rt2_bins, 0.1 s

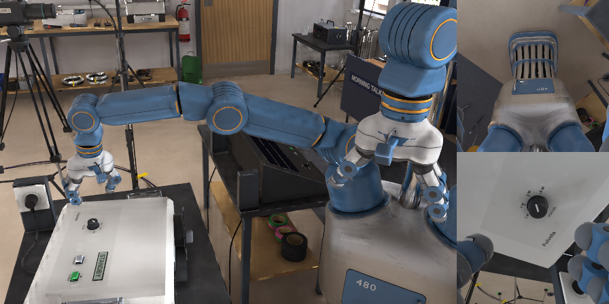R 415 -687 1108, -4 -15 -99, 88 -48 4, 60, tips 0 -42 116, 15 40 117, -15 40 117. L 448 -13 1345, 0 0 -100, 0 -100 0, 115, tips 0 72 116, 15 -71 117, -15 -71 117. Camera 992 40 1658, -77 -45 -46, -50 86 0

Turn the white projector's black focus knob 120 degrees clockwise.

0 128 128 129 128 128 128 121 128 128 128 128 128 128 128 128 128 128 128 128 128 128 128 0 128 128 128 128 128 128 128 128 128
